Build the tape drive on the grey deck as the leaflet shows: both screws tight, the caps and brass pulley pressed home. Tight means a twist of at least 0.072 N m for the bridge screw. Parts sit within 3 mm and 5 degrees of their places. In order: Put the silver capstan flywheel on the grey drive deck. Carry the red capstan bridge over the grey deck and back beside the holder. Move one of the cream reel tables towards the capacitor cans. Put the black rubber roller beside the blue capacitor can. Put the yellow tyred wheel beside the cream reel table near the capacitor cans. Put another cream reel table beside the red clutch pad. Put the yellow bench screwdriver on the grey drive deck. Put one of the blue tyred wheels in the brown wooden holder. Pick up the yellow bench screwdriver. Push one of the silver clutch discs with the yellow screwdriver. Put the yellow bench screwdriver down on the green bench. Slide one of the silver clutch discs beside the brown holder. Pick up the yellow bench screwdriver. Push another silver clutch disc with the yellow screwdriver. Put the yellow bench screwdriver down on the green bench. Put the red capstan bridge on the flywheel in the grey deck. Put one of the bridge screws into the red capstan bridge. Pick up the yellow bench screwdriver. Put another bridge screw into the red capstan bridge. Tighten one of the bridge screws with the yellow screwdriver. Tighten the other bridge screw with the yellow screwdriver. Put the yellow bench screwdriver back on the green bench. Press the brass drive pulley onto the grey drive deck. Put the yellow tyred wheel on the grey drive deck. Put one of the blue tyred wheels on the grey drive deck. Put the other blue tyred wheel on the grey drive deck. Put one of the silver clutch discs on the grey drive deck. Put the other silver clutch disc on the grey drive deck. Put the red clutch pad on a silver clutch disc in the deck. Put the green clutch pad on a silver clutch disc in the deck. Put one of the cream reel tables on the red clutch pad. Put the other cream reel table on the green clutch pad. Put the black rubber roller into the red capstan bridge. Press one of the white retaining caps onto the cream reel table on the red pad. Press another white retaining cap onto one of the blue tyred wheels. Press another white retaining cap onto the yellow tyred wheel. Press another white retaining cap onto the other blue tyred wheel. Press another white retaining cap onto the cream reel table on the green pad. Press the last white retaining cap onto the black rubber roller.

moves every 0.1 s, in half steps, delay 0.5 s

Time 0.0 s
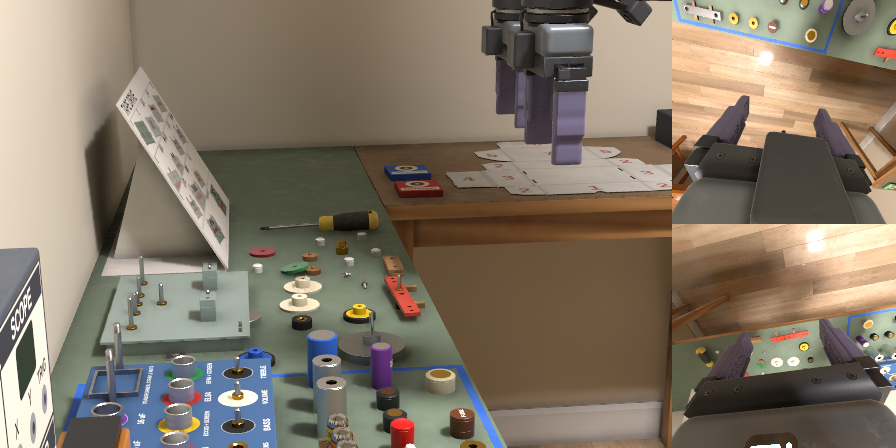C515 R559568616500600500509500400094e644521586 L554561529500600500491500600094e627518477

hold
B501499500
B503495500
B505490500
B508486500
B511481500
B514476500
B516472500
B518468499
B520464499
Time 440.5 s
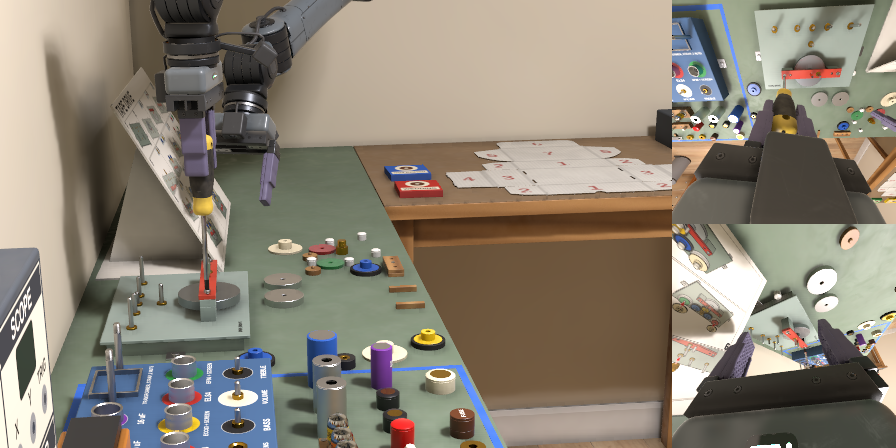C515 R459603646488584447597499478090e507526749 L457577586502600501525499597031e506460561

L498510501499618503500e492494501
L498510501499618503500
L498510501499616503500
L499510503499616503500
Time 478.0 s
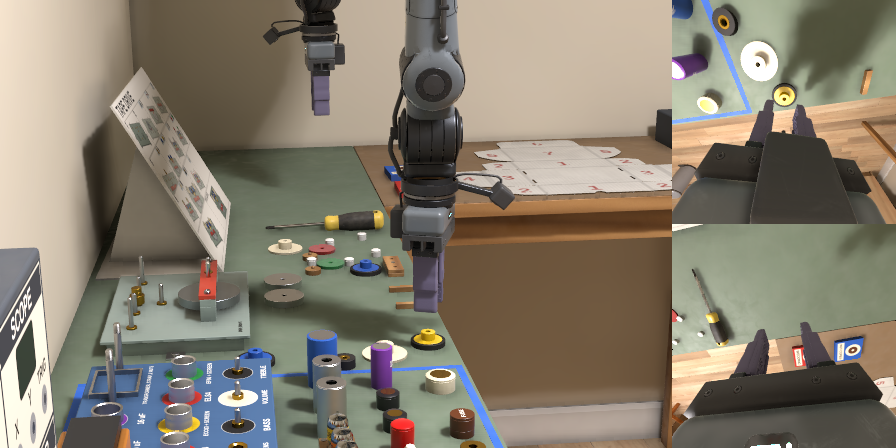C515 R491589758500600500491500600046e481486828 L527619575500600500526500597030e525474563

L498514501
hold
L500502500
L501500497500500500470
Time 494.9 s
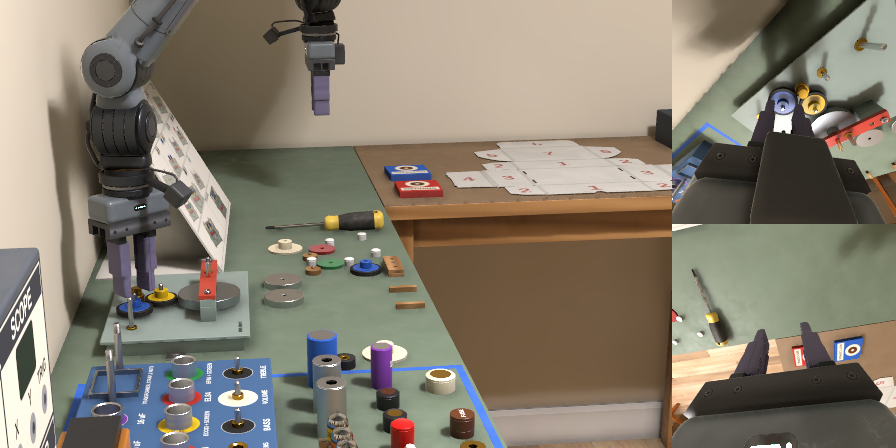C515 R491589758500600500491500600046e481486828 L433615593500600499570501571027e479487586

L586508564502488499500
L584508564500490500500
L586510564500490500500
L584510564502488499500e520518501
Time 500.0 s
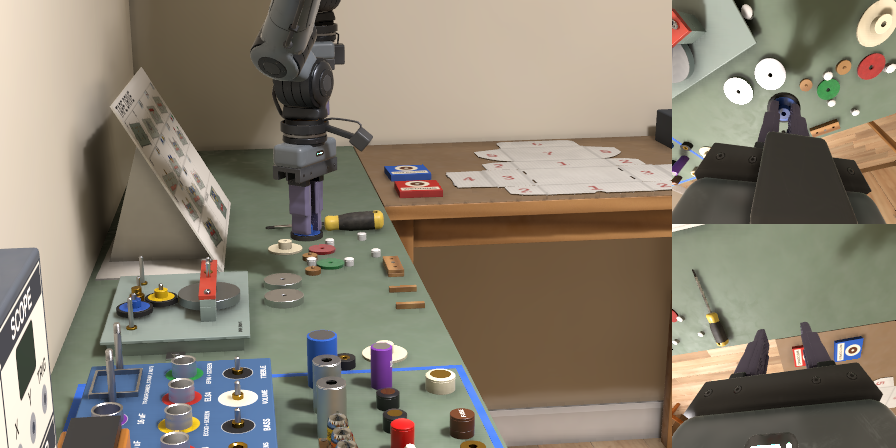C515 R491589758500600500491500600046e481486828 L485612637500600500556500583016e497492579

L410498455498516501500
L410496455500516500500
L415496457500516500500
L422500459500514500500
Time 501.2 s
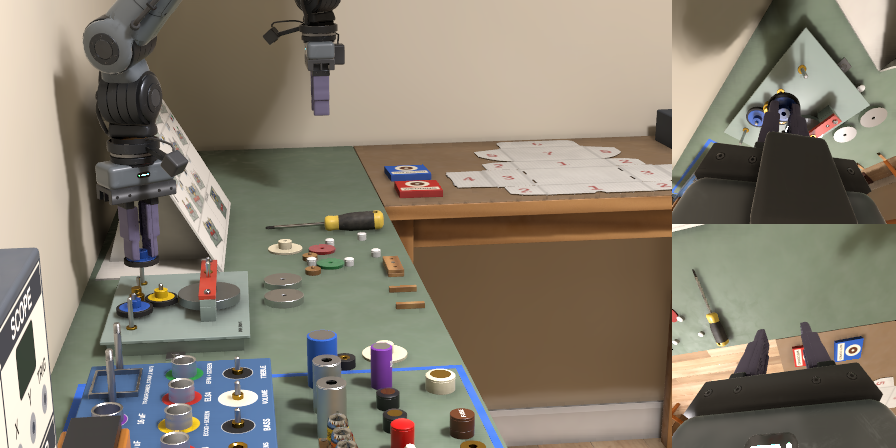C515 R491589758500600500491500600046e481486828 L431613610501600501582499558016e476488590

hold
hold
hold
hold
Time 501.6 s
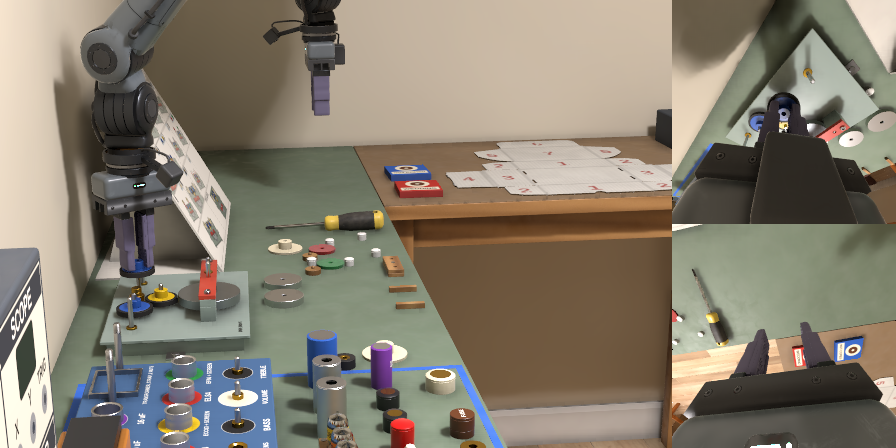C515 R491589758500600500491500600046e481486828 L430616609500600500582500557016e475489592

L500502500
L500504500
L500506500
L500508500
L501510502
L501512502
L500512500
L500510500
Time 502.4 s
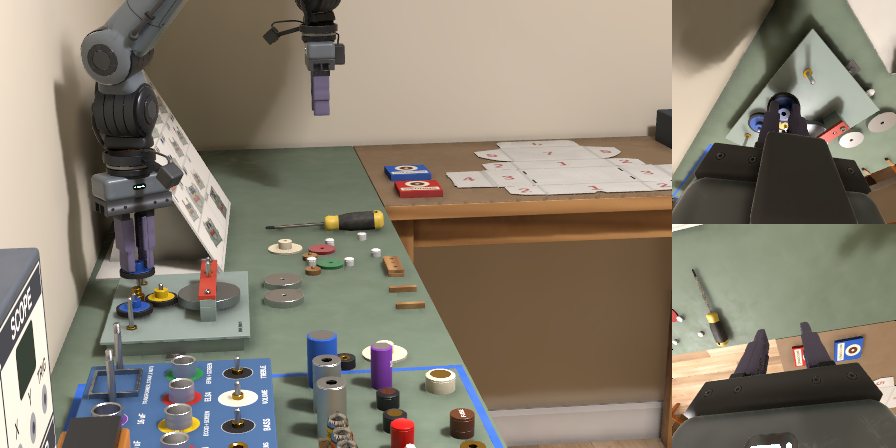C515 R491589758500600500491500600046e481486828 L430616609500600500582500557016e475490593

L499510498
L500512500
L500512500
L500510500
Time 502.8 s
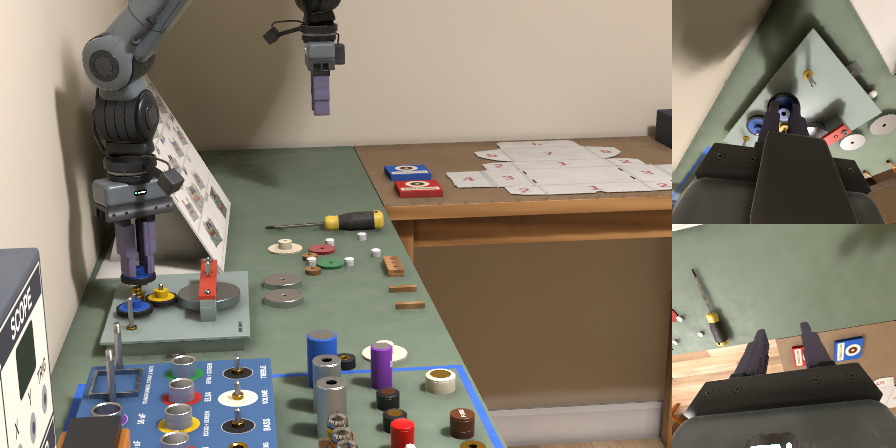C515 R491589758500600500491500600046e481486828 L430619610500600500582500558016e475491594

L500510500
L499510498
L500508500
hold
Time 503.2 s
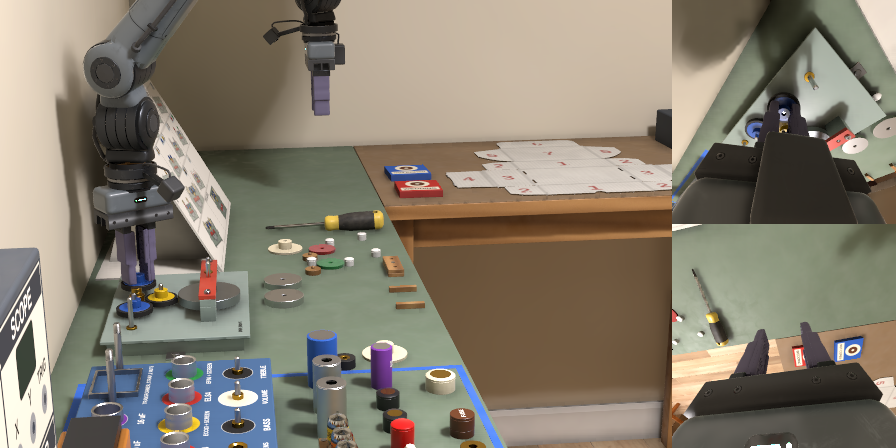C515 R491589758500600500491500600046e481486828 L430621610500600500582500557016e475493596

hold
L500500500
hold
hold
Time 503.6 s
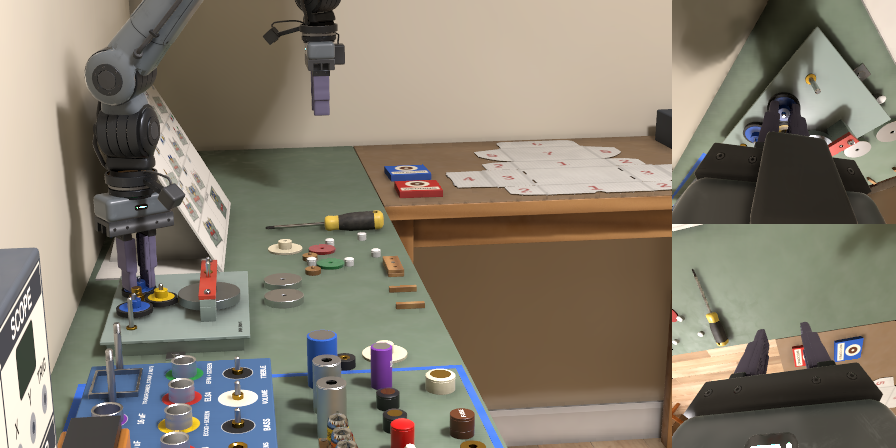C515 R491589758500600500491500600046e481486828 L430623610500600500582500557016e475495599

hold
hold
L500500500500500500510
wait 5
L500484500
L502458499
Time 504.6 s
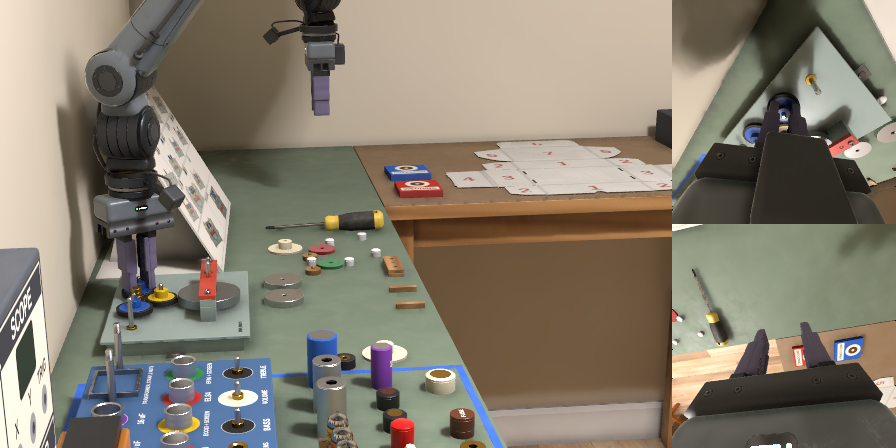C515 R491589758500600500491500600046e481486828 L430624610500600500582500557016e474495599

L515436499
L541428506
L568444511502500499540
L589474516502500499540
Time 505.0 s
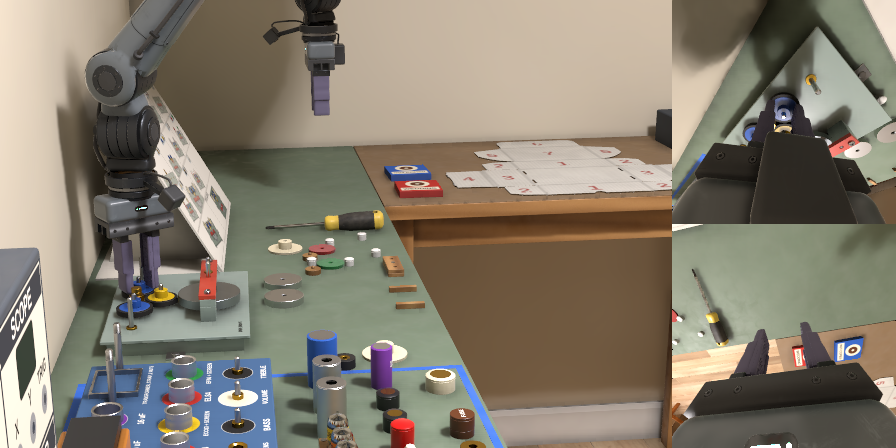C515 R491589758500600500491500600046e481486828 L430622610500600500582500557026e475494597

L601494518500500500540e548484458
L603500519500500500540e545488466
L603502517502500499535e546492470
L604504516
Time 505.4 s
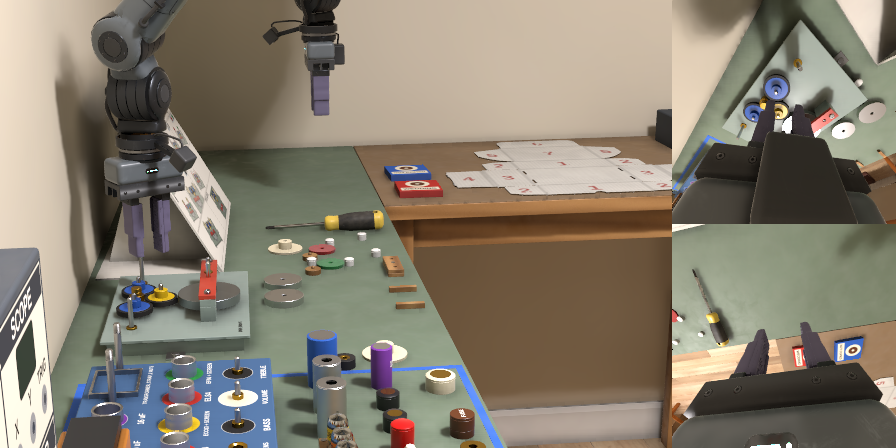C515 R491589758500600500491500600046e481486828 L436609610500600500582500557026e479486586

L596512515
L577528512
L555544509
L530552506
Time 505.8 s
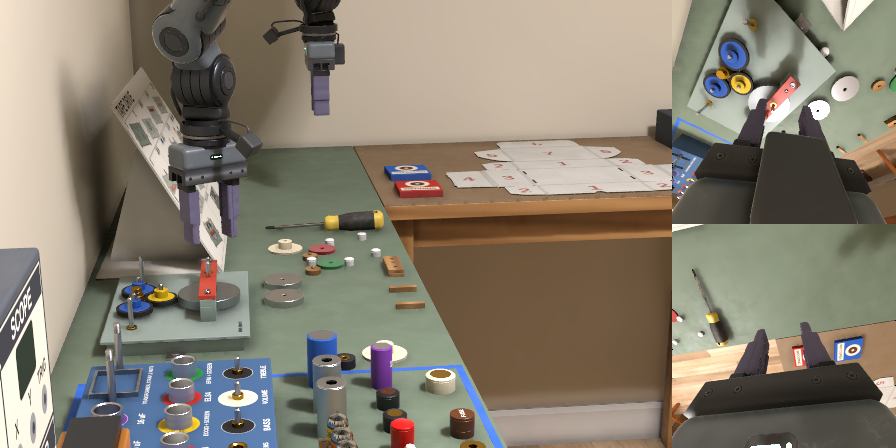C515 R491590758500600500491500600046e481486828 L461608614500600500582500557062e492482574

L511546502
L503532501
L502516499
L498506501
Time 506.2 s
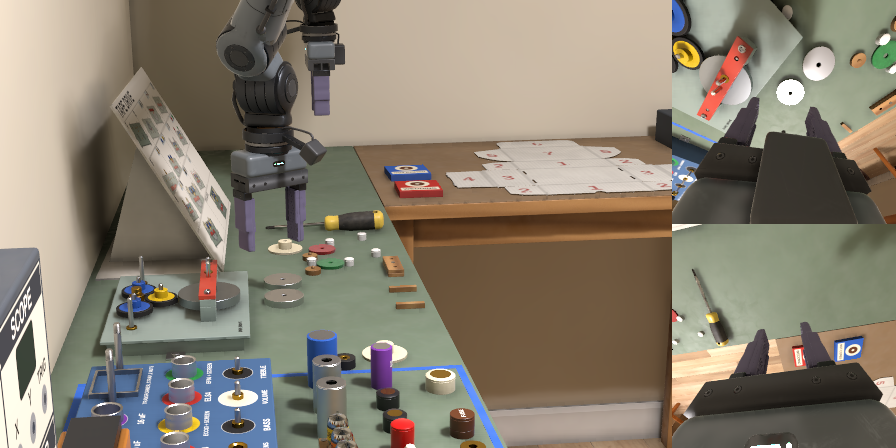C515 R491589758500600500491500600046e481486828 L479613617500600501582500557068e499485573

hold
hold
hold
hold
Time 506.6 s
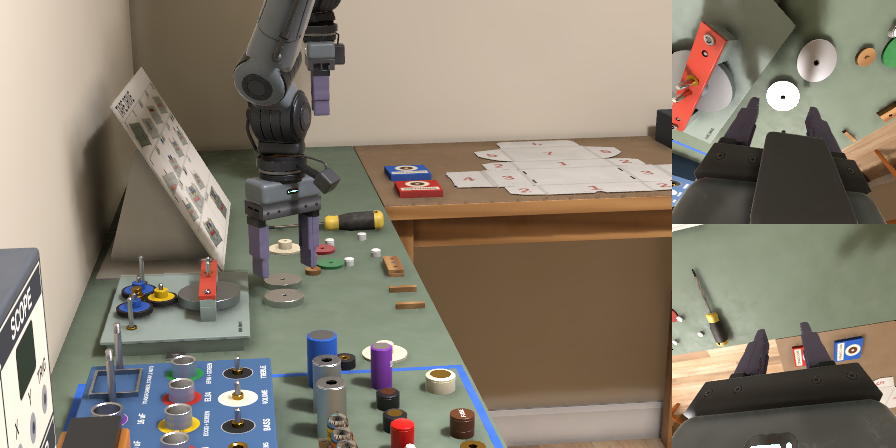C515 R491589758500600500491500600046e481486828 L480621617500600501582500557068e499489576

L497522499
L497542499e486526525
L499542503
L498532501498500501500
L502522499
L500512500
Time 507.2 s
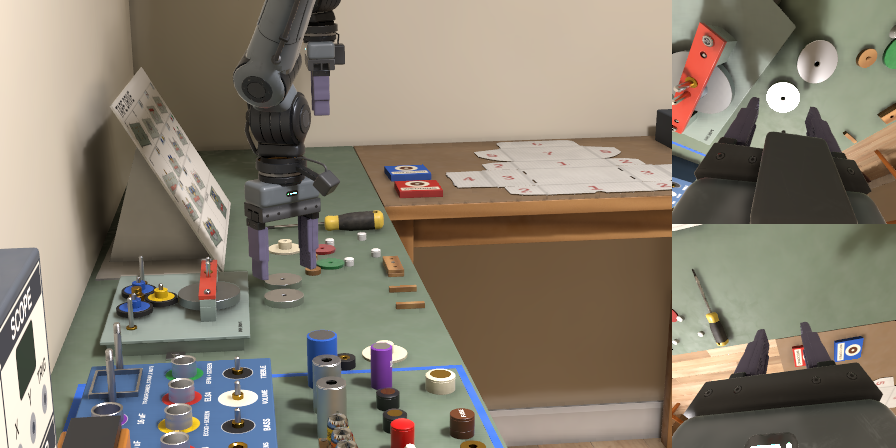C515 R491589758500600500491500600046e481486828 L480621617500600501582500557068e499490576

L497506499
L500504500
hold
hold
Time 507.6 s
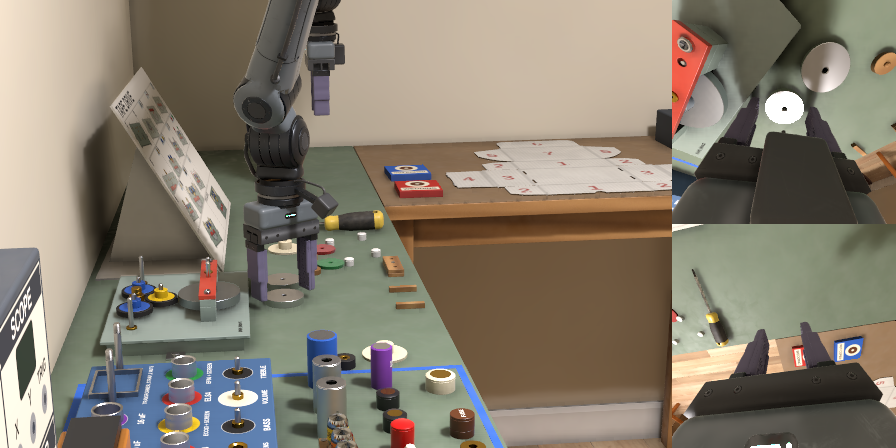C515 R491589758500600500491500600046e481486828 L480630617500600500582500557068e497496582

L500500500500500500460
L500500500500500500460
L500500500500500500460
hold
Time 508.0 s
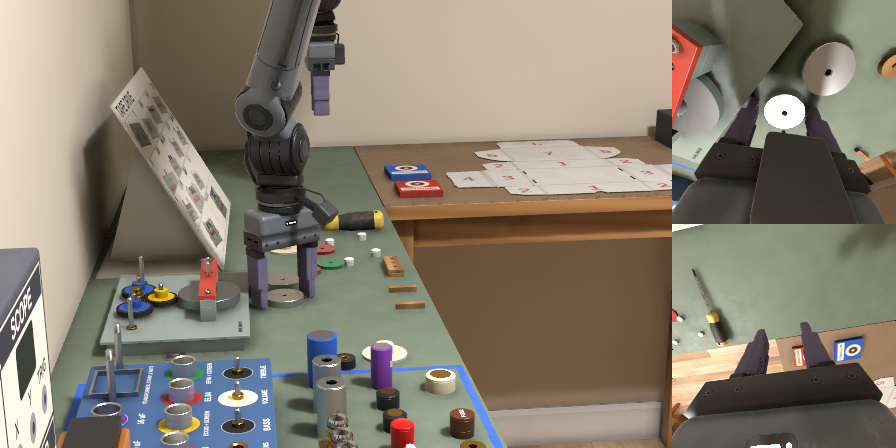C515 R491589758500600500491500600046e481486828 L479632617500600500582500557068e497496582

hold
L500500500500500500460
L500500500500500500490
L500500500500500500490
L500500500500500500490
hold
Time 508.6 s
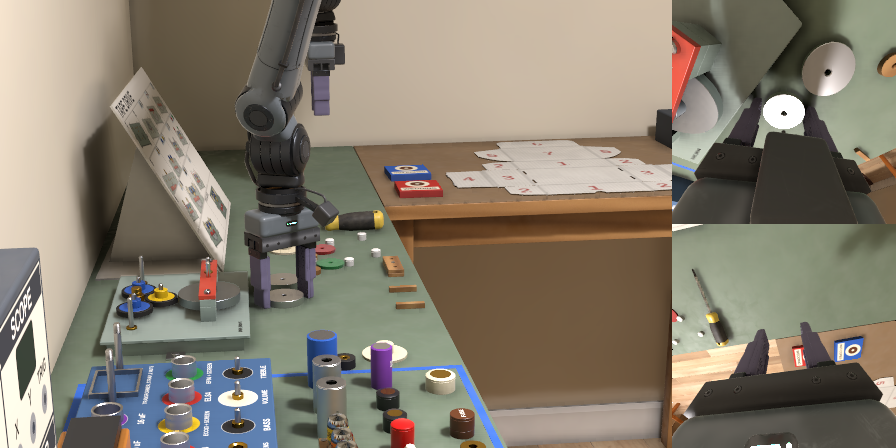C515 R491589758500600500491500600046e481486828 L480632617500600500582500557055e497496582

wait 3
L500472500
L497442499
L487422488
L475414479
L457428465e498446467
L440450450e489458481
L429472441e485474493
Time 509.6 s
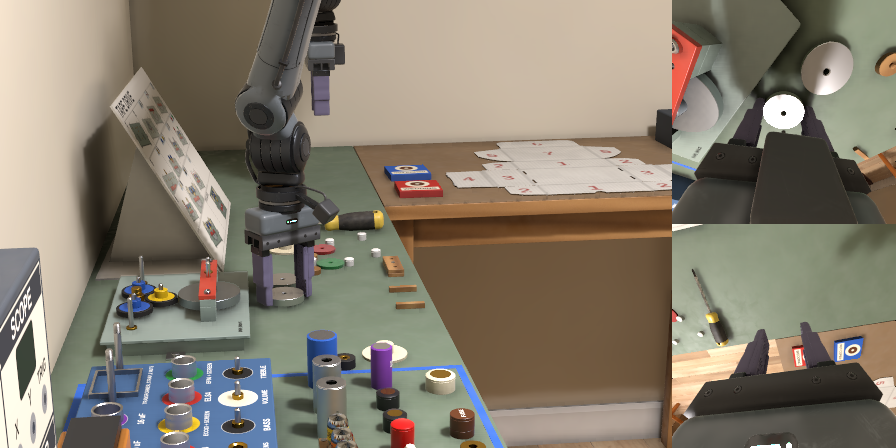C515 R491589758500600500491500600046e481486828 L480629618500600500582500557055e497495581

L425490438e479488501
L425500436e476498509
L423500437e471500513
L423500437e466502517
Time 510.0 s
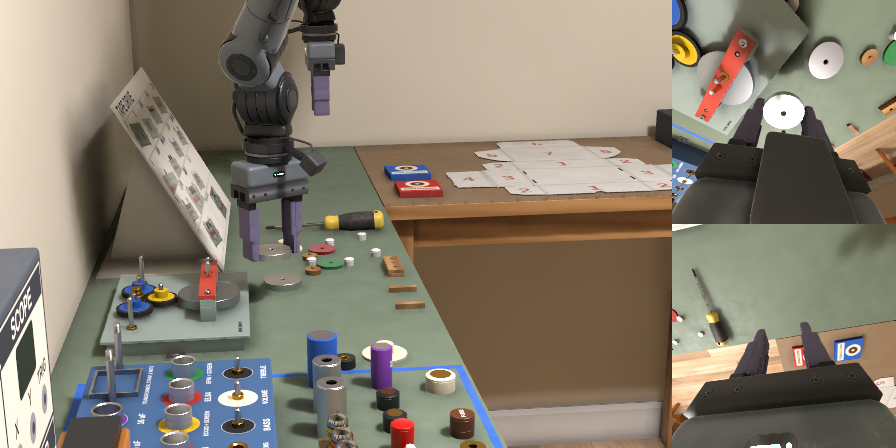C515 R491589758500600500491500600046e481486828 L474612613500600500582500557055e499483572

L425500436
L428500439
L432502444
L448514458
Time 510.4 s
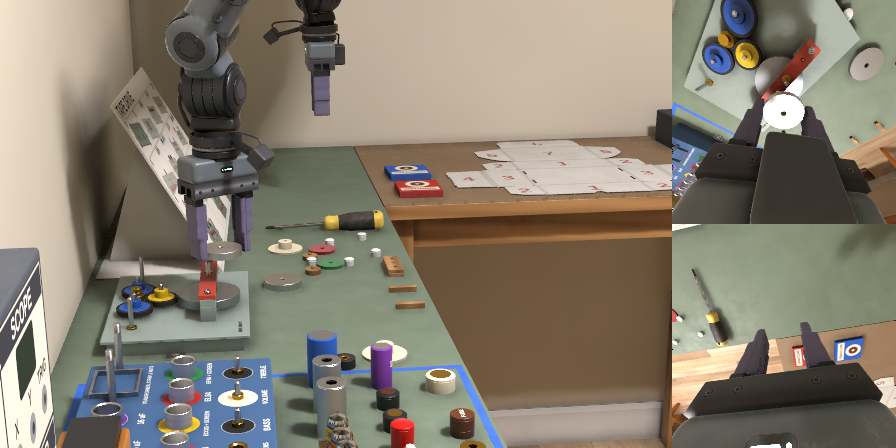C515 R491589758500600500491500600046e481486828 L458609599500600500582500557055e494479572

L466524472
L486526486
L496518495
L499510498
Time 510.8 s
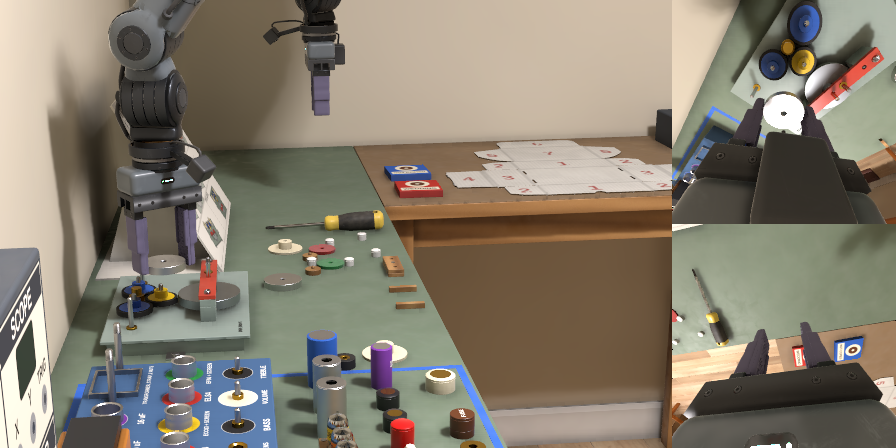C515 R491589758500600500491500600046e481486828 L441609586500600500582500557055e487481576

hold
hold
hold
hold
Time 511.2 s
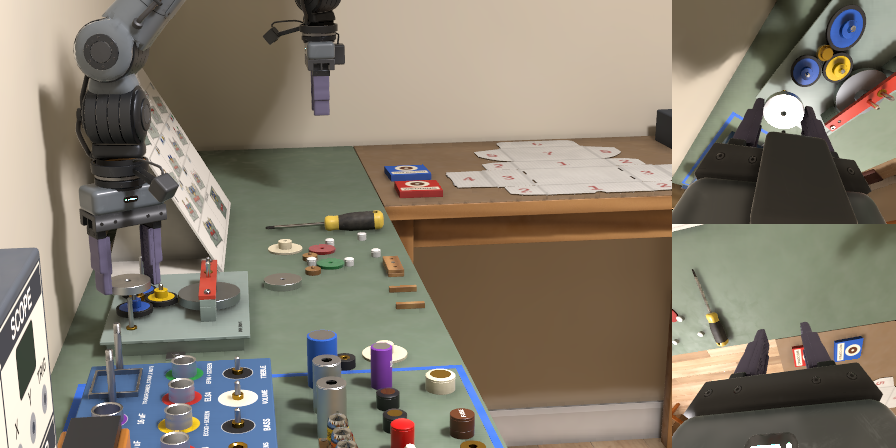C515 R491589758500600500491500600046e481486828 L433613579500600500582500557055e480486584

L500500500
L501502502
L501506502
L501508502
L500510500
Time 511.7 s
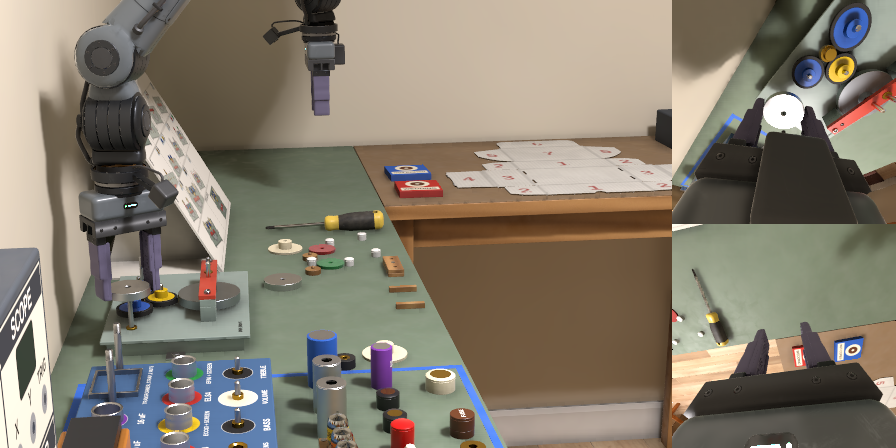C515 R491589758500600500491500600046e481486828 L433615579500600500582500557055e480487586

L500510500
L500510500
L500510500
L500510500
L500512500
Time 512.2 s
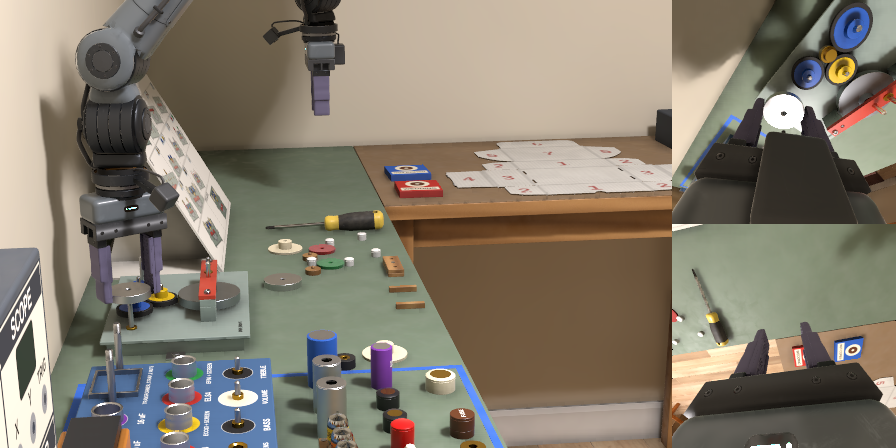C515 R491589758500600500491500600046e481486828 L433616579500600500582500557055e480488586

L500512500
L500510500
L499510498
L500512500
